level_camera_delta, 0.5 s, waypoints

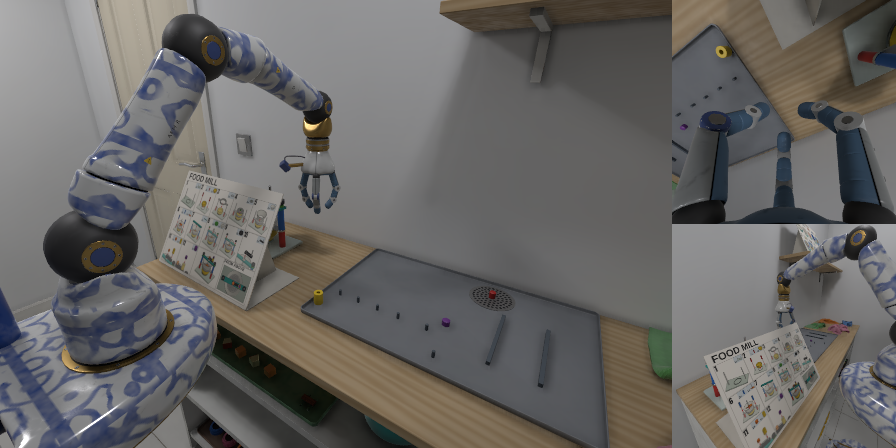R -47 289 840, -1 100 1, 7 -1 100, 38, tips 0 -27 147, 23 13 147, -24 14 147. Base. Camera 504, 0 38 92, 100 0 0

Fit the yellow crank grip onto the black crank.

R506533371499500500501i500500500m500500500 B500500500
